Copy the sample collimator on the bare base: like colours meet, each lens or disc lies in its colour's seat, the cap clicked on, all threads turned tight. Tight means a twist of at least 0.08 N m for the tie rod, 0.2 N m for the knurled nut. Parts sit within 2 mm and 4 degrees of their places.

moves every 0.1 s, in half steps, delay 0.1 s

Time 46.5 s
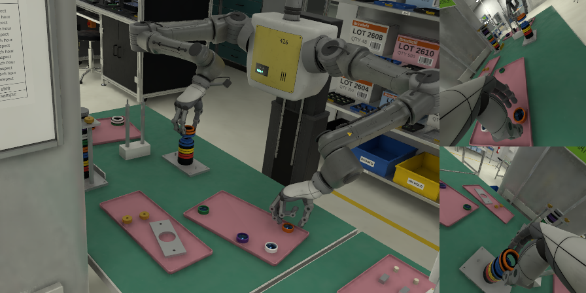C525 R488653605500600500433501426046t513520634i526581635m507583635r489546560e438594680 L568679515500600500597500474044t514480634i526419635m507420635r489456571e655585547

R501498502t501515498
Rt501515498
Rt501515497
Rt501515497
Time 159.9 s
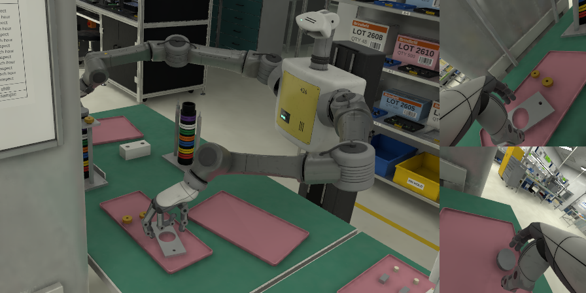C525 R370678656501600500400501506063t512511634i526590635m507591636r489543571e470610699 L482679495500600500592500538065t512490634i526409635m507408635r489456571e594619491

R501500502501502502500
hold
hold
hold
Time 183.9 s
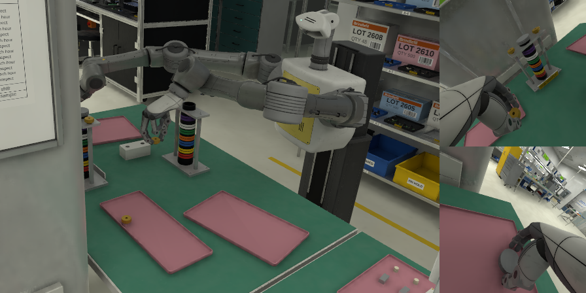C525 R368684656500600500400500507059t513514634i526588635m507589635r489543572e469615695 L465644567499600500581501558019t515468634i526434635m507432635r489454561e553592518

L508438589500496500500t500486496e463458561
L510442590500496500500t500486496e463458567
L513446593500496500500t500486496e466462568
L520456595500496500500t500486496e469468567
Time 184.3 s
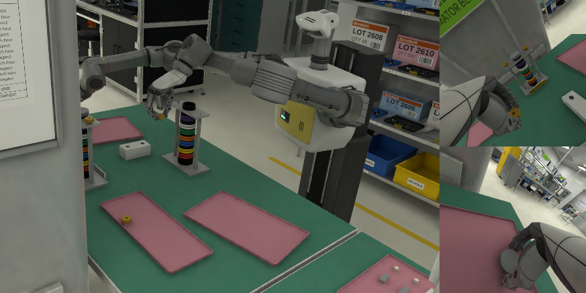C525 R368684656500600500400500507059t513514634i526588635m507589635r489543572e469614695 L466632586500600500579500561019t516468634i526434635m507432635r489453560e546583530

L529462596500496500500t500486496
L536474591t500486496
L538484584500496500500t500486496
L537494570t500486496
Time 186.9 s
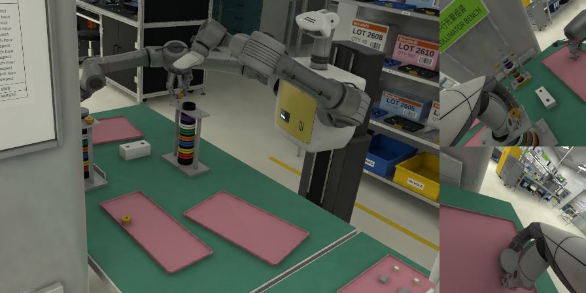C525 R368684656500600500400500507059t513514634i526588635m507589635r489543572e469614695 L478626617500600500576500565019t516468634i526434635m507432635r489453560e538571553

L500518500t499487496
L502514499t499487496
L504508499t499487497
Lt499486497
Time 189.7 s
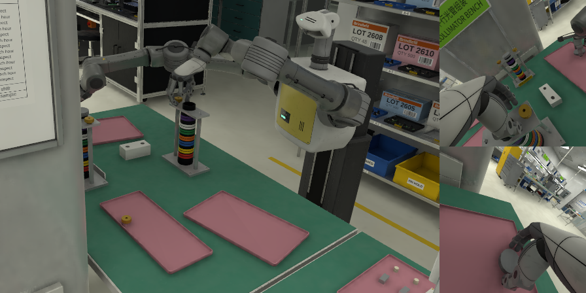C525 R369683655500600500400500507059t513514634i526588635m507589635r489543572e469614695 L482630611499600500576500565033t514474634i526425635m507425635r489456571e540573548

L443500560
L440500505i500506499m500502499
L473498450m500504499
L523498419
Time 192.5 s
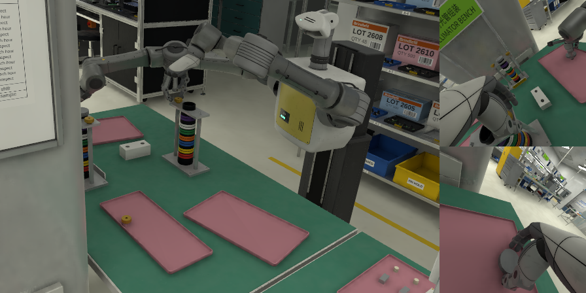C525 R368684656500600500400500507059t513514634i526588635m507588635r489543572e469615695 L473630621501600499576500565032t515473634i526425636m507424635r489456571e535574558

L559496446
L567498492t502489499
L535500549
L479500582t500499500
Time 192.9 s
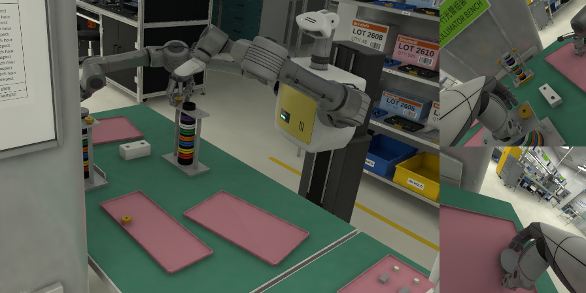C525 R369683656500600500400500507059t513514634i526588635m507589635r489543572e469614695 L481630611499600500576500565033t514475634i526425636m507425635r489456571e540573548

L443500560
L442500505i500506498
L475498450i500501499
L524498421e528500427
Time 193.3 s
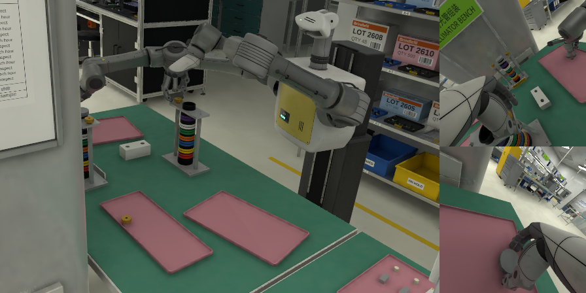C525 R368684656500600500400500507059t513514634i526588635m507588635r489543572e469615695 L473631621501600499576500565032t515473634i526425636m507424635r489456571e535574558

L544498447
L529498498t502490499
L508500538t501494499
Lt500498500
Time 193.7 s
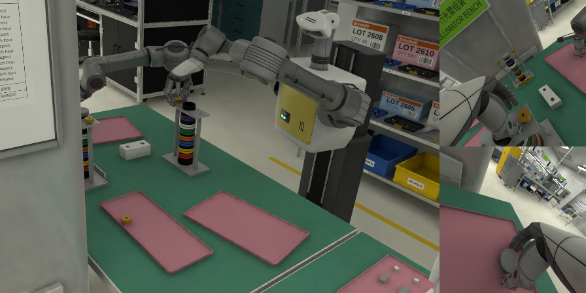C525 R369683655500600500400500507059t513514634i526588635m507589635r489543572e469614695 L478630612499600500576500565033t514475634i526425635m507425635r489456571e539573550

L502498510t500500501
Lt500501500
hold
hold
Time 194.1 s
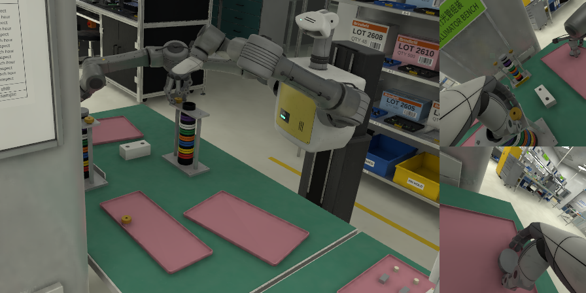C525 R368684656500600500400500507059t513514634i526588635m507589635r489543572e469614695 L478631616500600500576500565032t515474635i526425635m507425635r489456571e537573553

hold
hold
L530498495
L545498496
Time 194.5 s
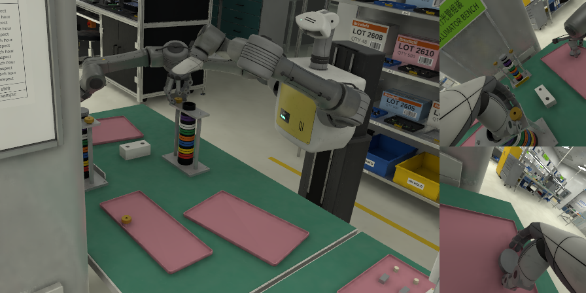C525 R368684656500600500400500507059t513514634i526588635m507589635r489543572e469615695 L478631616500600500576500565032t515474634i526425635m507425635r489456571e537573553

L512496526
L461498555
L439500531i500508499
L450500480i500504500
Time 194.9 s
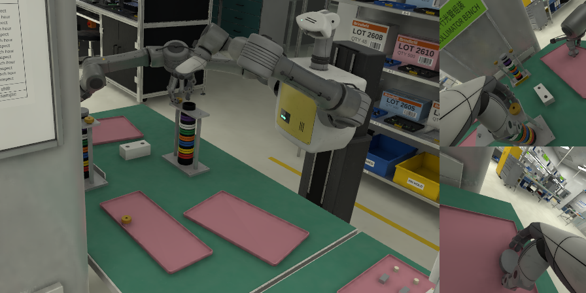C525 R368683655500600500400500507059t513514634i526588635m507589635r489543572e469614695 L479630620500600500575500566036t515474634i526422635m506420636r489456571e536573557

L498498432i500501500e520504444
L544498424i500499500e532496426
L568498464t501495500e524490457
L556498520t502491499
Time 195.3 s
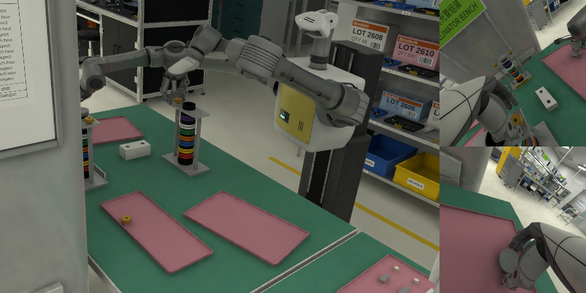C525 R368684657500600500400500507059t513514634i526588635m507589635r489543572e469614695 L476630613500600500576500565039t513481635i526426635m507425635r489456571e538574550

L506500568t500498500
L457498578
L440500533
L452500475
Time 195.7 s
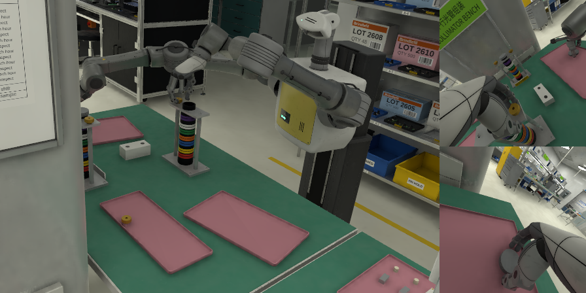C525 R368684656500600500400500507059t513514634i526588635m507589635r489543572e469615695 L478630620500600499575500566036t515474634i526423635m506420636r489456571e536573557

L499498430
L545498426e532496426
L568498464e524488457
L556500520t502491499e504488505
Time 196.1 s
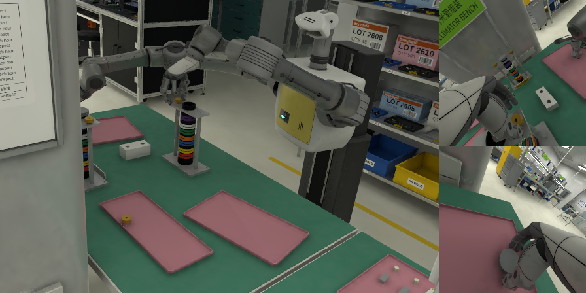C525 R368684656500600500400500507059t513514634i526588635m507589635r489543572e469614695 L476630613500600500576500565040t513481635i526425635m507425635r489456571e538574550

L506500568t500498500
L457498580
L440500533
L452500475
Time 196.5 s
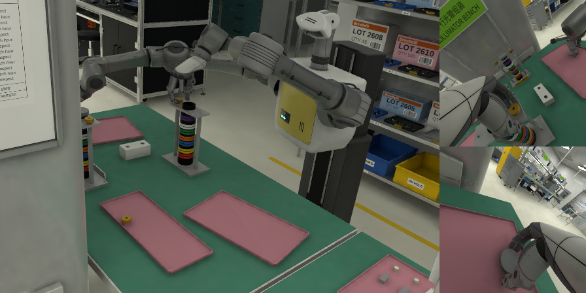C525 R368684656500600500400500507059t513514634i526588635m507589635r489543572e469615695 L478630620500600499575500566036t515474634i526423635m506420636r489456571e536572557

L499498430
L541498427
L542498469
L517498522t502490499e494494519
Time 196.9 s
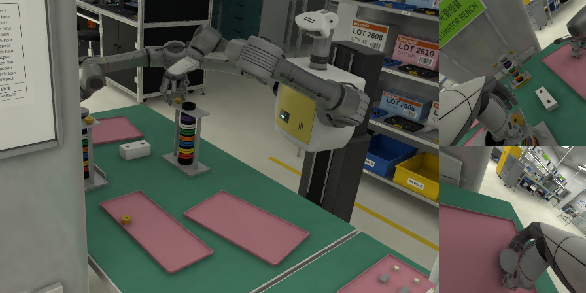C525 R368684657500600500400500507059t513514634i526588635m507589635r489543572e469614695 L476631613500600500576500565040t513482635i526425635m507425635r489456571e538574550

L502500540t501497499
hold
Lt500501500
hold
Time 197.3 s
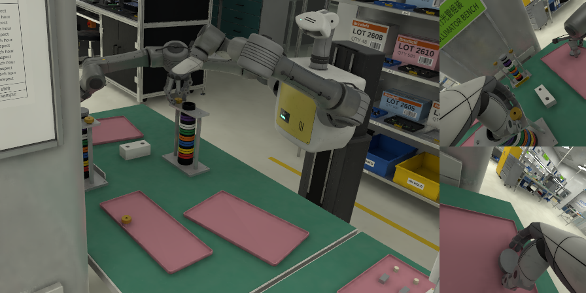C525 R368684656500600500400500507059t513514634i526588635m507588635r489543572e469615695 L477631617500600499576500565031t515473634i526425635m507425635r489456571e537573553

hold
hold
L502482499500510500500t500502500i500499500m500498500
L504468492500522500500
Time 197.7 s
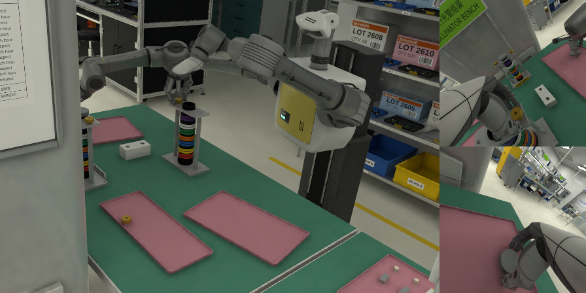C525 R368684656500600500400500507059t513514634i526588635m507589635r489543572e469615695 L478631616500600500576500565032t515474634i526425635m507425635r489456571e538573553

L506464464500526500500
L509470433500528500500i500499500
L511478408503528501500
L509486398502528499500
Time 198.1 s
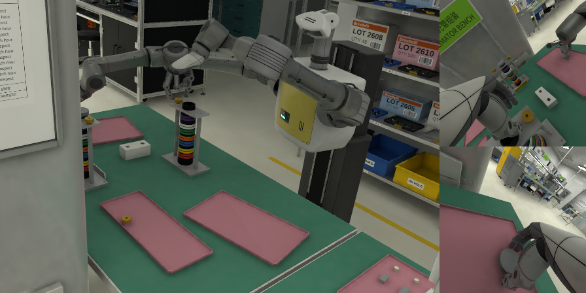C525 R368684656500600500400500507059t513514634i526588635m507589635r489543572e469614695 L478624609500600499586500551036t514476634i526424635m507423635r489456571e543572543

L505498394500528500500e560528403
L501508395500528500500e561534411
L493520396500528500500e557544419
L488532398500528500500e553550429
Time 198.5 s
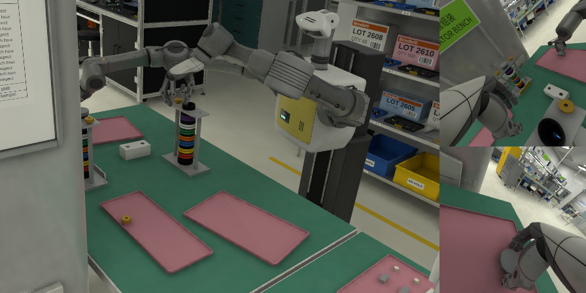C525 R368684656500600500400500507059t513514634i526588635m507589635r489543572e469615695 L479624588500600500595500532036t514475634i526423635m507423635r489456571e556577522

L481542403500528500500
L478548408500528500500
L475552411501528502500
L474556414501528502500
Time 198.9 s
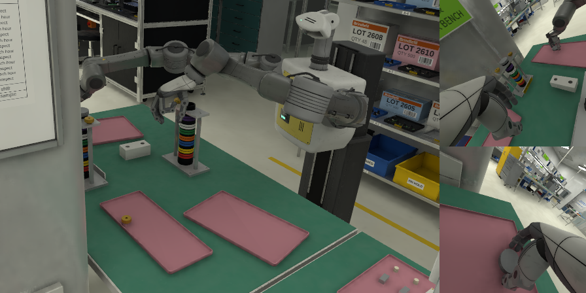C525 R368684656500600500400500507059t513514634i526588635m507589635r489543572e469615695 L474632568501600500599499512036t514475634i526423635m507423635r489456571e566587509

L473558416501528502500
L473558416501528502500
L472558414498528501500
L472558414498528501500e503538490
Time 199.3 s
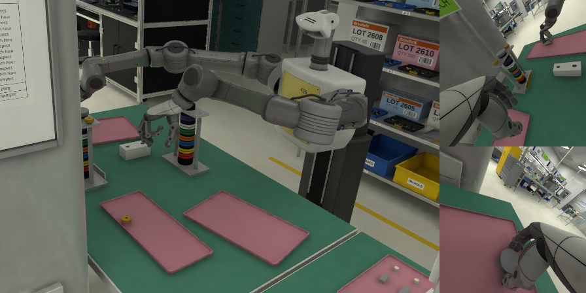C525 R368684656500600500400500507059t513514634i526588635m507589635r489543572e469615695 L468644550500600501600500491036t514475634i526423635m507423635r489456571e571598502

L472558419501528502500e492538496
L471558417501528502500e484542502
L473560416498528501500e479544508
L473558416499528503500
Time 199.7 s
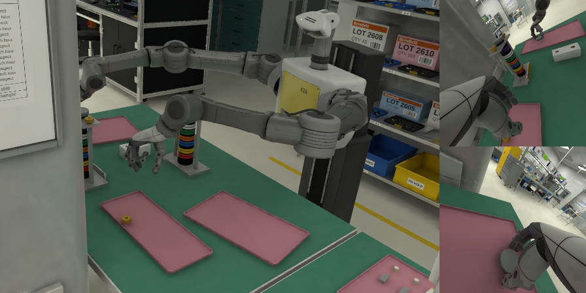C525 R368684656500600500400500507059t513514634i526588635m507589635r489543572e469614695 L462657532501600501596500471036t514475634i526423635m507423635r489456571e571606501

L474554424499528503500
L477554432498528501500
L482550445498528501500
L488544462498528501500
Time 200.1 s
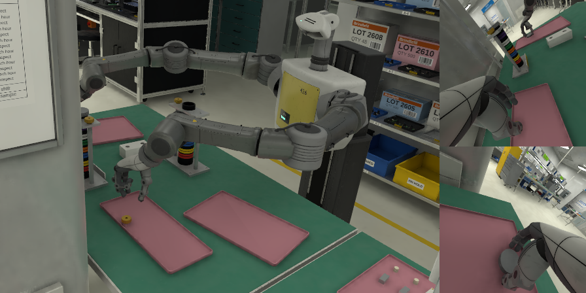C525 R368683656500600500400500507059t513514634i526588635m507589635r489543572e469615695 L456669516500600501588500452036t514475634i526423635m507423635r489456571e565615504

L494534479498522501500
L498522490498516501500
L503510497
hold
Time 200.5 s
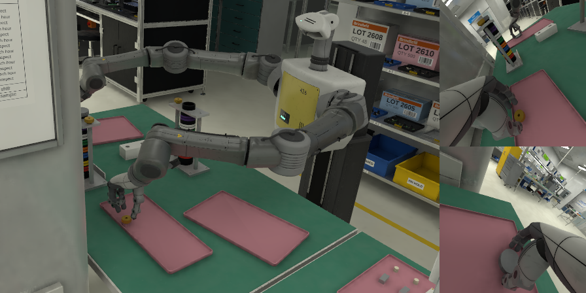C525 R368684656500600500400500507059t513514634i526588635m507589635r489543572e469615695 L453677510500600501579500438036t514475634i526423635m507423635r489456571e557622510

hold
hold
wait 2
L503496501
hold
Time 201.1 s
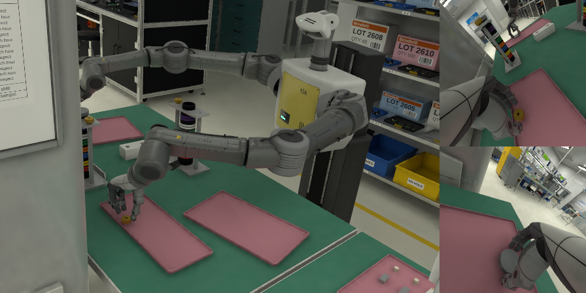C525 R368684656500600500400500507059t513514634i526588635m507589635r489543572e469615695 L454678510500600500578500438036t514475634i526423635m507423635r489456571e557622510

L503498503500502500500
L503498503
hold
hold
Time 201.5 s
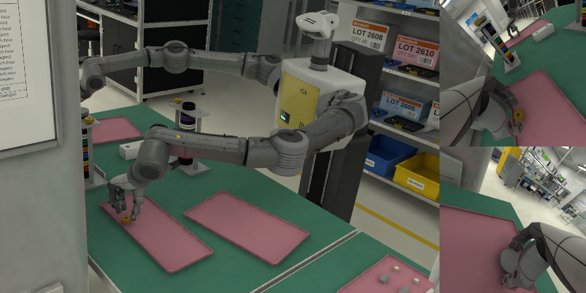C525 R368684656500600500400500507059t513514634i526588635m507589635r489543572e469615695 L453678510500600500578500437036t514475634i526423635m507423635r489456571e557622510

L501512502500508500500t500498500m500501500
L501526504500516500500t500494499i499502500m500503499r500500499
L501528504500518500500t500499500i499500500m500501500r500501500
L503516501500514500500i500501500r500500501
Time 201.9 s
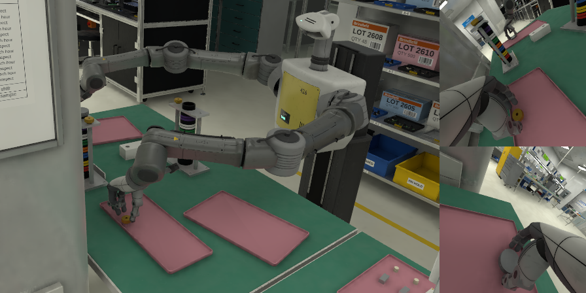C525 R368683656500600500400500507059t513514634i526588635m507589635r489543572e469615695 L453681510500600500574500433033t515473634i526424635m507424635r489456571e554624512

L504506500r500500501
hold
hold
hold
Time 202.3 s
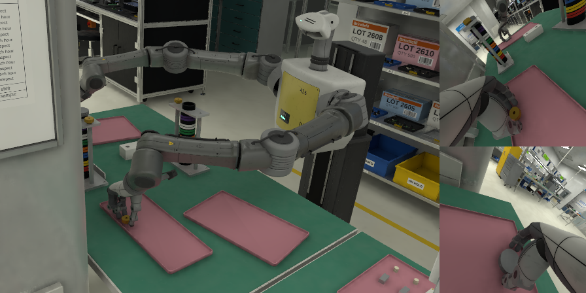C525 R368684656500600500400500507059t513514634i526588635m507589635r489543572e469615695 L453683510500600500570500428033t515474634i526424635m507424635r489457572e552625515

L503500501t500498500i500501500m500502500
Lt501495500i500504500m500505500
Li500504500m500505500
Lt501496500i500504500m500505500
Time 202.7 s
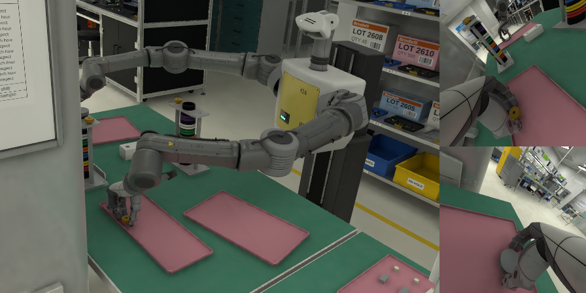C525 R368684656500600500400500507059t513514634i526588635m507589635r489543572e469615695 L453683510500600500570500428027t515471634i526427635m507428635r489457572e552625515

Lt501496500i500504500m500505500
Li500504500m500505500
L505498502501502502500t500501500i500505500m500501500
Lt500498499i500501500m500502499
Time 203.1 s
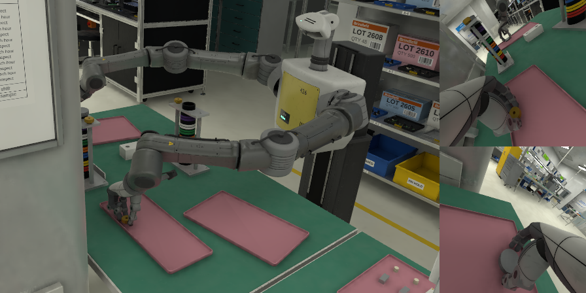C525 R368684656500600500400500507059t513514634i526588635m507589635r489543572e469615695 L453683510500600500570500428021t515469634i526431635m507432636r489457572e552625515

Lt501491498i499502499m500504498r500500498
L504496500500498500500t501485496i499503498m500506497r500500497
L506482504500492500500t501489497i499503499m500505498r500500497
L508464510498486501500t501490498i499504499r500500497e521480482
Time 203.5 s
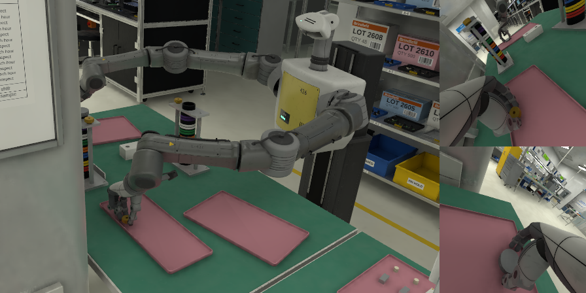C525 R368684656500600500400500507059t513514634i526588635m507589635r489543572e469615695 L453683511500600500570500429019t516467634i525431635m507432635r489457570e552626514

L519448527498476501500t500491498r500500497e541464461
L528440547500468500500t501490498i499505499m499506498r500500497
L540436566502462499500t501489497i500506499m499507498r500500497
L543430576503462501500t501487496i499506498r500499497
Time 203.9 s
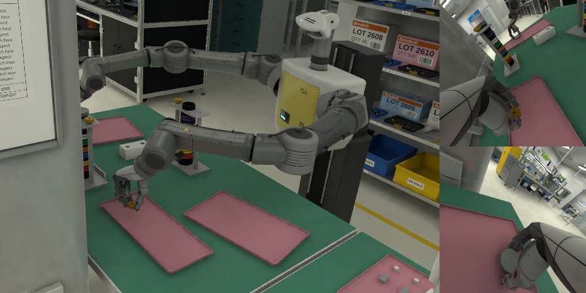C525 R368684656500600500400500507059t513514634i526588635m507589635r489543572e469615695 L457673517500600499582499443019t516467634i525431635m506432635r489457566e562619506

L547432581503462501500t501487496i499507498m500507497r500499497
L546432583502462499500t501487496i499506498r500499497
L544432584502462499500t501487496
L543434582502462499500t500487496r500499498
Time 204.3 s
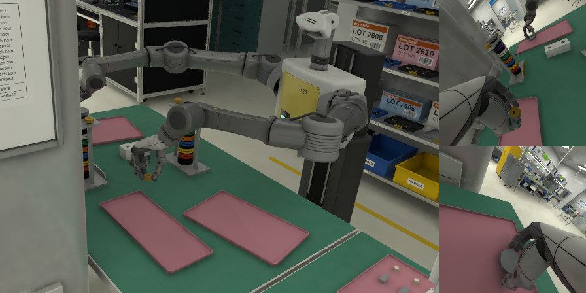C525 R368683656500600500400500507059t513514634i526588635m507589635r489543572e469615695 L466659534500600499595500468018t516467634i526432635m506433635r489455562e574606500

L545432581502462499500t500487496
L545432581502462499500t500487496r500498499
L545432581502462499500t500487496e485452518
L543432582502462499500t500487496e477448525
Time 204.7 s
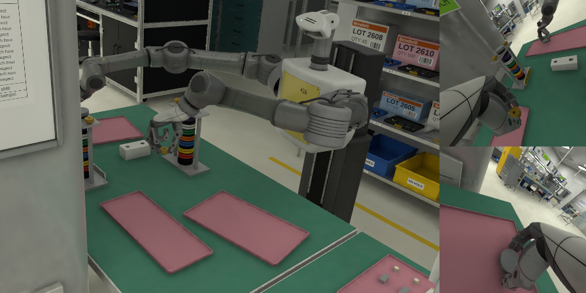C525 R368684656500600500400500507059t513514634i526588635m507589635r489543572e469615695 L475645551499600499600501495018t516467634i526432635m506433635r489454560e576597500

L543434582502462499500t500487496e470446533
L546438583501462497500t500487496
L547446587501462497500t500487496
L551454590499462498500t500487496
